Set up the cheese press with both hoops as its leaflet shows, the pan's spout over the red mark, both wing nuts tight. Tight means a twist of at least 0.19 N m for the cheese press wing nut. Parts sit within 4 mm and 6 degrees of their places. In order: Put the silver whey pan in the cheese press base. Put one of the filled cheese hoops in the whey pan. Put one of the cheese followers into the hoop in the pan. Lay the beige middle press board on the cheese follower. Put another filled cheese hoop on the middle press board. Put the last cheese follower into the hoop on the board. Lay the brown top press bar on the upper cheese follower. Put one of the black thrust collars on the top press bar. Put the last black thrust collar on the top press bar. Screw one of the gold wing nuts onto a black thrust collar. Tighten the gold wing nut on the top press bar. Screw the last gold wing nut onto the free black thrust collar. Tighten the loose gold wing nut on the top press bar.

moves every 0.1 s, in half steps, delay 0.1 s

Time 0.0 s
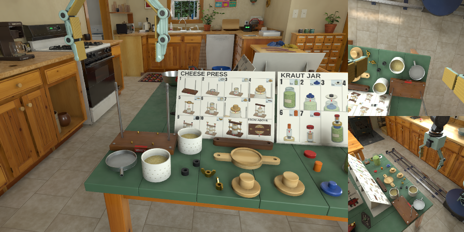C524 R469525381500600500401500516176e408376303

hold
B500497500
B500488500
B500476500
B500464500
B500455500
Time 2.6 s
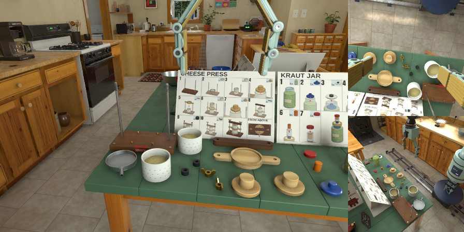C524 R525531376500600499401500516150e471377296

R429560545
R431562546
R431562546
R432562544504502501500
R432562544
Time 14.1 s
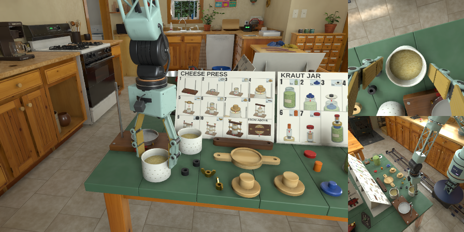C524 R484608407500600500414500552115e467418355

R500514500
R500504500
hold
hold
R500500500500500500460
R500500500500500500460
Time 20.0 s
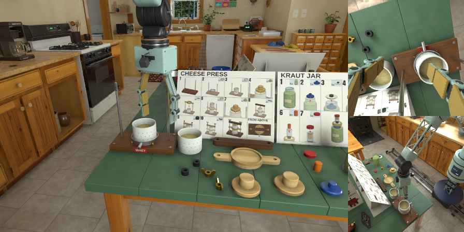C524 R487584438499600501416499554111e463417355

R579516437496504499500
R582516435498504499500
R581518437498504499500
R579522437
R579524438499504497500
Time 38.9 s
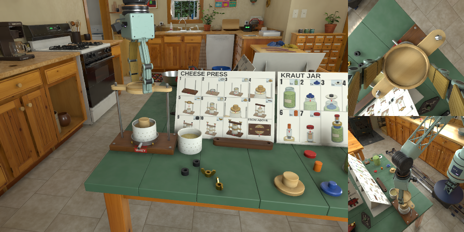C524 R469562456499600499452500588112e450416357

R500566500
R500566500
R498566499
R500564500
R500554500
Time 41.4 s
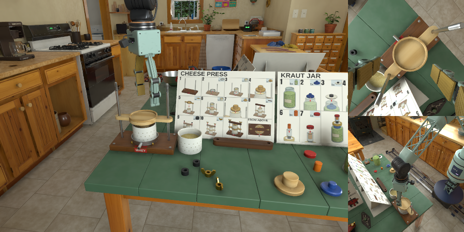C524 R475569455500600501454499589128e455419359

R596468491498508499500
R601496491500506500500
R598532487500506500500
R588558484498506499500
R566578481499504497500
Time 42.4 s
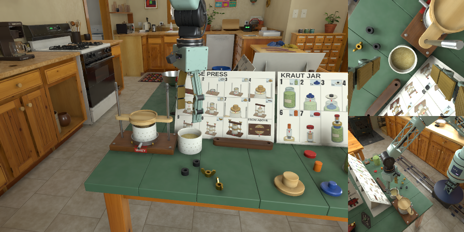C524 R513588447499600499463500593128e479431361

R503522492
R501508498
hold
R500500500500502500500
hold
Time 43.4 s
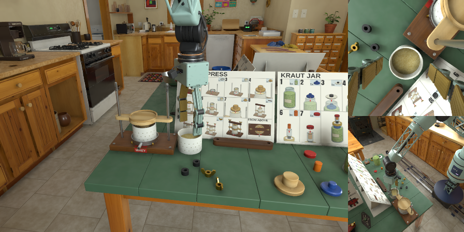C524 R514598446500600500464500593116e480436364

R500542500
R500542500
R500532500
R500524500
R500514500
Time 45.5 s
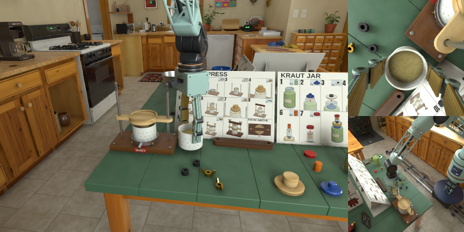C524 R515603444500600500464500593094e482439365

R484414442497498501500
R464422439
R443432444496496501500
R425438455
R414444474
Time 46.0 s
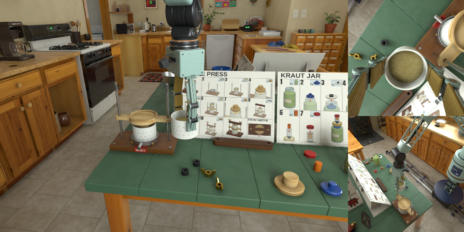C524 R506582428501600502462498593094e476416350

R408450502495498502500
R411458530
R417466556
R424476573499502504500
R431488584
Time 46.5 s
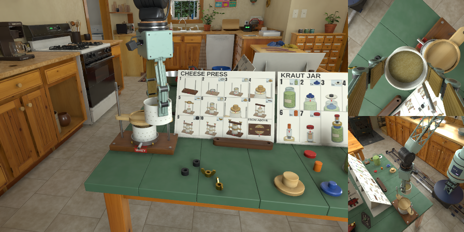C524 R483571434501600500462501592094e460408348

R440506587502502501500
R449520586502502501500
R461526569504502501500
R476522545
R488510523
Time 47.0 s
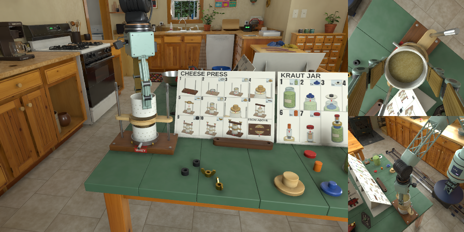C524 R469574454500600498464502593094e452420361

hold
hold
hold
hold
R500502500
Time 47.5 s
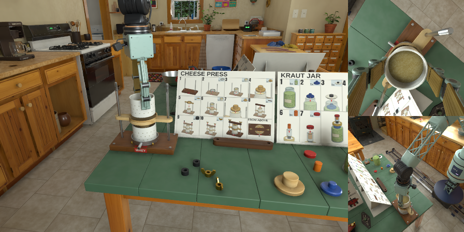C524 R468575456500600500464500593094e451421362

hold
R500506500
R500506500
R500510500
R500510500
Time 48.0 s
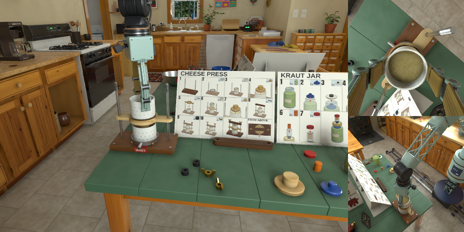C524 R468577456500600500464500593094e451422362

R500508500
R500504500
R500500500
hold
hold
R500502500500500500516
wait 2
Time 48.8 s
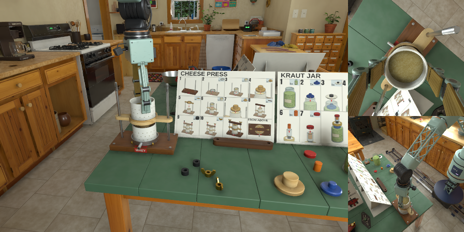C524 R468579456500600500464500593094e451423363

hold
hold
hold
R500494500
R500484500
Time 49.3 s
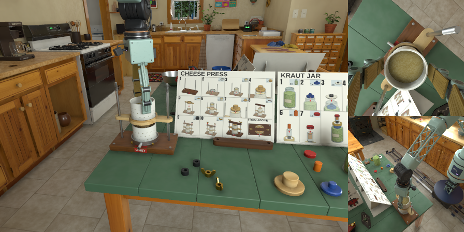C524 R468579456500600500464500593111e451423363

R502468501
R508456501
R522446499
R541440497500502500500
R563444495
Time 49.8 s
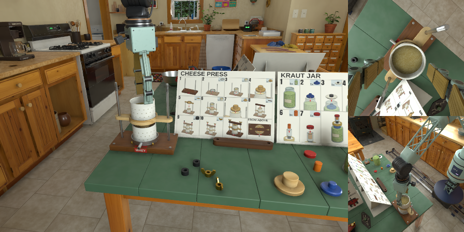C524 R472568456500600500464500593111e452419360

R582456488500502500500
R594478480497504501500
R597492470
R595504463500504500500
R593514458
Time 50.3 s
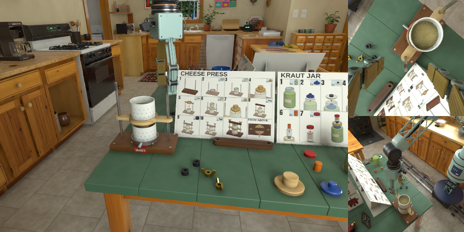C524 R495560451499600500467500594111e464416354

R590520455499502497500
R587528450499502497500
R584530449
R582532446499502497500
R580534445499502497500
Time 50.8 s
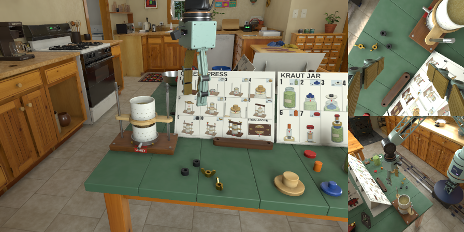C524 R520566438499600500468499595111e478416349

R579536445
R577536442
R575540442
R575538443
R575538442499498497500
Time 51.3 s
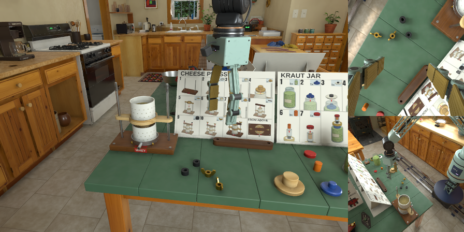C524 R541577423499600500469499595111e492419344

R575540442
R575540442499498497500
R573540443
R575538442499498497500
R575538442
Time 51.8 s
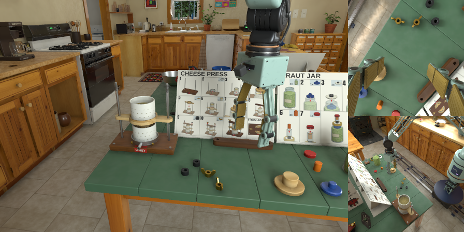C524 R562588407499600500467500594111e507424339

R575540442501498498500
R573538443501496498500
R573536443
R563532452499498497500
R545524467
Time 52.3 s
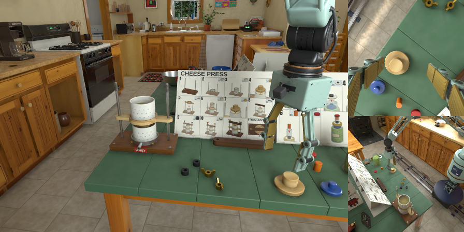C524 R582598392498600500465499594111e522431332

R524512481
R507506492499500496500
hold
hold
hold
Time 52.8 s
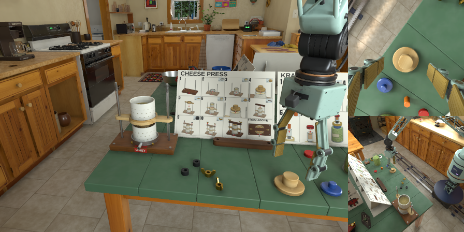C524 R587601388500600500464500593111e527433330

R500514500500500500460
R500530500500500500460
R502540501500500500460
R500538500
R500534500500500500465
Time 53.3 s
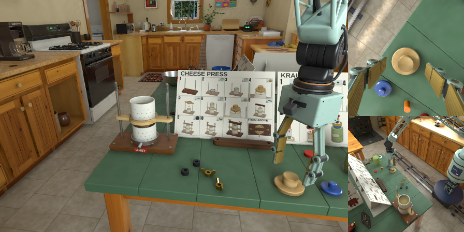C524 R587607388499600500464500593093e528437332

R500528500
R500512500501500498500
hold
hold
hold
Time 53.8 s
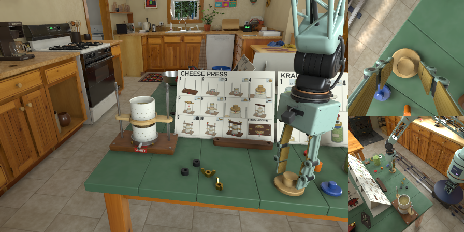C524 R587612388500600500464500593065e530440333

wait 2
R500502500500500500460
R500502500500500500460
R500500500500500500460
R500498500500500500460
R500500500500500500460
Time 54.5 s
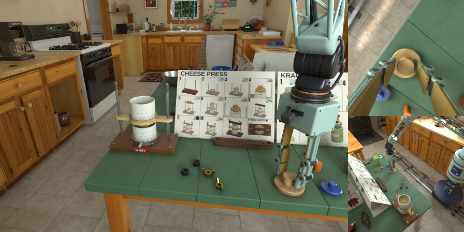C524 R587612388500600500464500593048e529440333

R500500500500500500490
R500496500500500500490
R500488500500500500490
R497480503
R489474507
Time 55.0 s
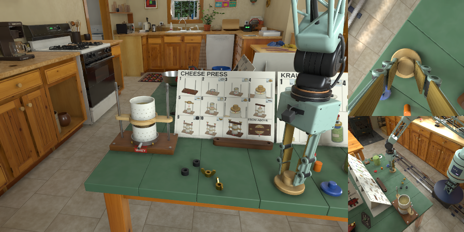C524 R587610388500600500464500593042e529439333

R470468513
R445460523499502502500
R427454532
R418452535497502501500
R415452536
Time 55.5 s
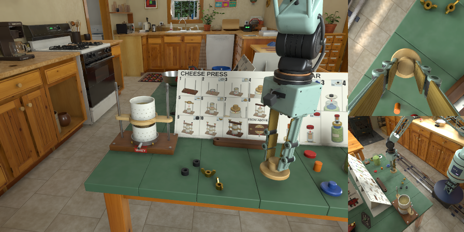C524 R574600394501600501465500594042e520430334

R415452538499502502500
R415454538499502504500
R415454538499502504500
R415454536499502504500
R415454536
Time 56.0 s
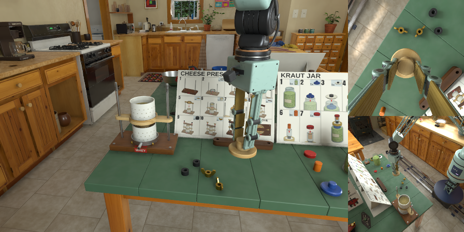C524 R550587404501600500467501595042e503419337

R415454538499502504500
R414456540
R415456538499502502500
R415458538501502503500
R412456539
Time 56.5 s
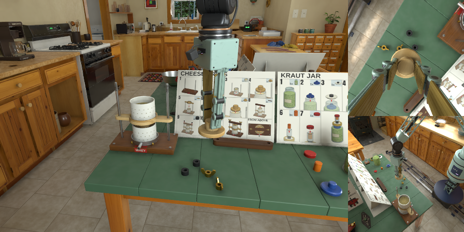C524 R527575414501600500469501595042e486410339

R414458540
R413458542
R413460542
R415462544
R416464547499498502500
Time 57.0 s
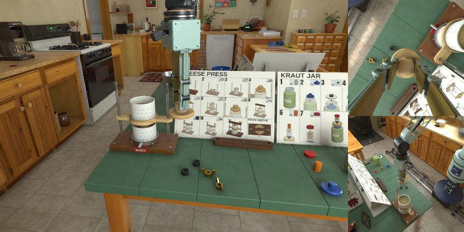C524 R503563424501600500470500595042e470404340

R416468551
R418474558501496503500
R422484566
R428494574501496503500
R437506578501494503500
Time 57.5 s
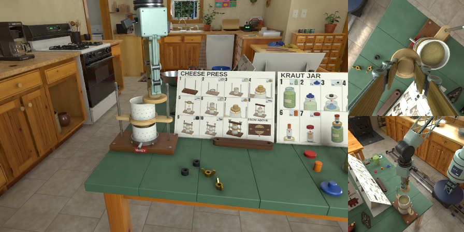C524 R480556440501600499467501594042e457404345

R444518576
R457522561
R475520540504498501500
R489512519
hold
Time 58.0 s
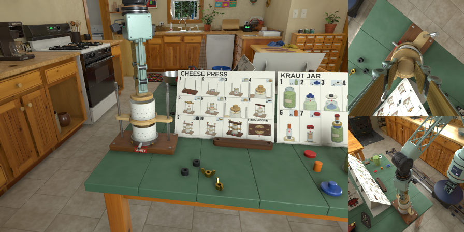C524 R468560455500600498464502593042e450415357

hold
hold
hold
R502502501
R502506501
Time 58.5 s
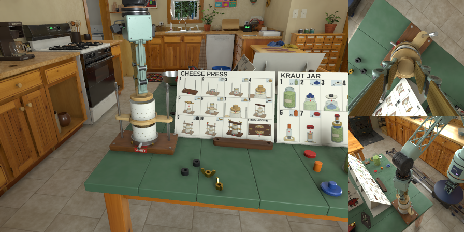C524 R468561456500600500464500593042e450415357

R500510500
R498512499
R500514500
R500518500
R500524500
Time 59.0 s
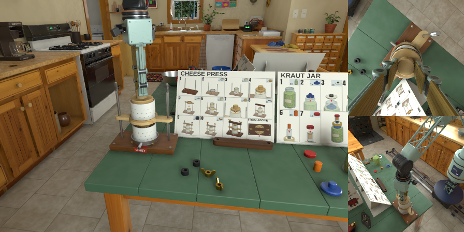C524 R468563456500600499464500593042e450416358

R500526500
R500520500
R500512500
hold
hold
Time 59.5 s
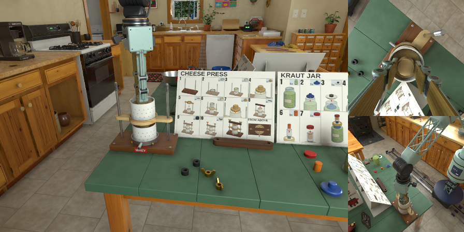C524 R468569456500600500464500593042e451419360

hold
hold
R500500500500500500517
hold
hold
hold
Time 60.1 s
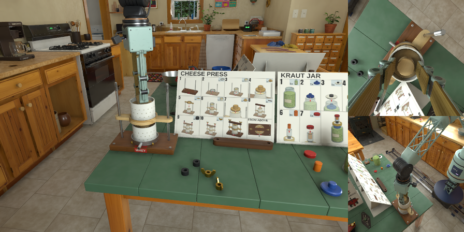C524 R468569456500600500464500593059e451419360

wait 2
R500494500
R500482500
R510464495
R527446490500502500500
R552444484500506500500
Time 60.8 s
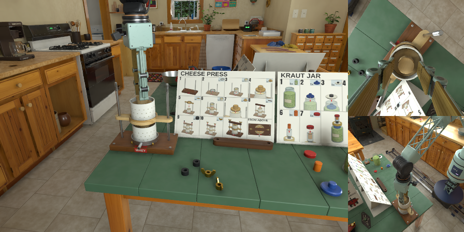C524 R469565455500600500464500593060e451417358

R578454483500510500500
R599478484499514502500
R605504490499516502500
R604526498498516499500
R599540501499516497500
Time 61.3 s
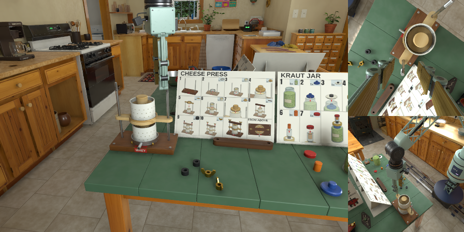C524 R491556452499600501474499597060e462414353

R597548500499516497500
R594554497501516498500
R593558494501514496500
R591560487501514496500
R589562487503516497500
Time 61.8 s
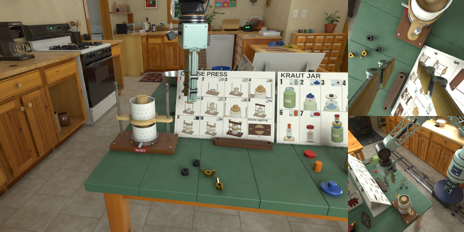C524 R517569452499600499489501599060e479426358

R587564486503516497500
R587562486501514496500
R587564488501514496500
R586566492501514496500
R586566496501516496500
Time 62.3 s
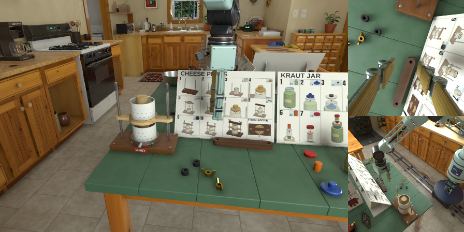C524 R541586448499600499503501600060e495440360

R587566501501514496500
R587564505503514497500
R574554507503512497500
R553542506503508497500
R528522505503504497500
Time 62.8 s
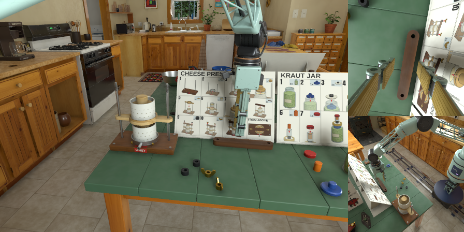C524 R564603448498600499516502599060e510461363

R512508502501502496500
hold
R500500500501500496500
hold
R499500502
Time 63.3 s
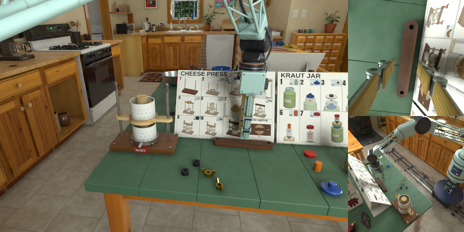C524 R568606449499600499518501598060e512464363

R497500501500500500485
hold
R500500500
hold
hold
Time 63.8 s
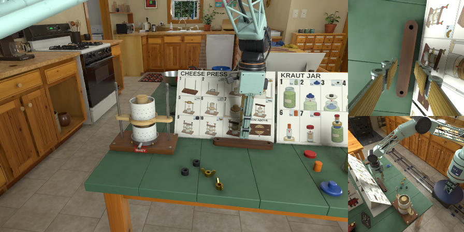C524 R568606449500600500518500598045e511464363

hold
R500504500
R500514500
R500526500
R500534500
R502536501
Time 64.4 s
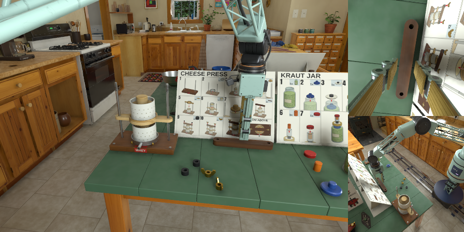C524 R568609449500600500518500598045e512466364

R502534501
R500528500
R500522500
R500514500
hold
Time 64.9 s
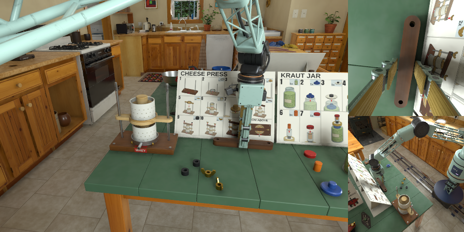C524 R568617449500600499518501598045e513471365

hold
hold
hold
R500500500500500500460
R500500500500500500460
R500500500500500500460
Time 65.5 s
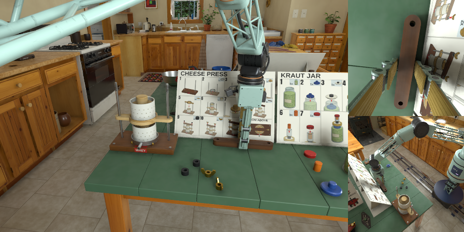C524 R568618449500600500518500598045e513472365

R500500500500500500463
hold
hold
R500494500
R500486500
R494476498
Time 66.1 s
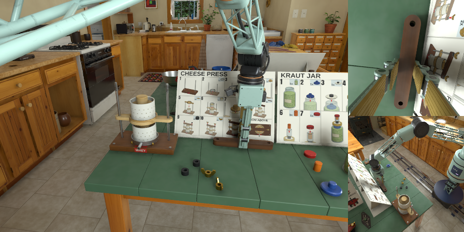C524 R568617449500600500518500598036e513471365

R487466495
R470450488
R451432483500498500500
R438422478497496501500
R432420476497496501500
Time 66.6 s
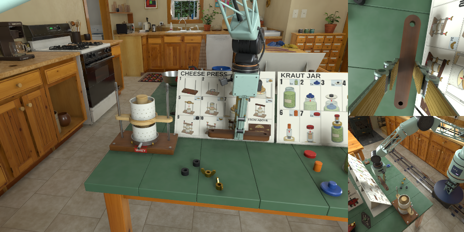C524 R560604446501600502517498598036e508457362

R430422476
R430420476497498503500
R429422479494496504500
R429424479494496504500
R427424483
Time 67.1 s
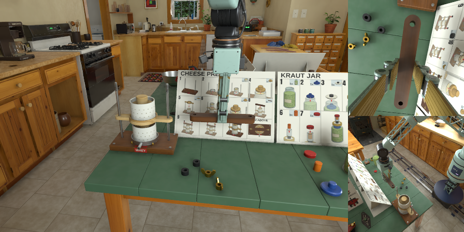C524 R541583440501600502514498599036e494432354

R426424487497498503500
R424426495497496503500
R422428500
R420428504
R417430507
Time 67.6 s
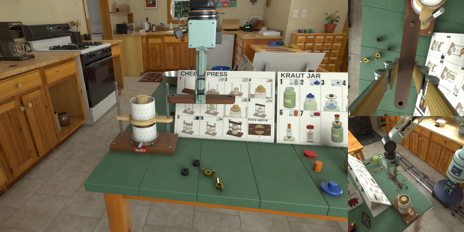C524 R520563437501600501512498599036e480414347

R416436511
R412442520
R411452530
R408462538
R406478544497502503500
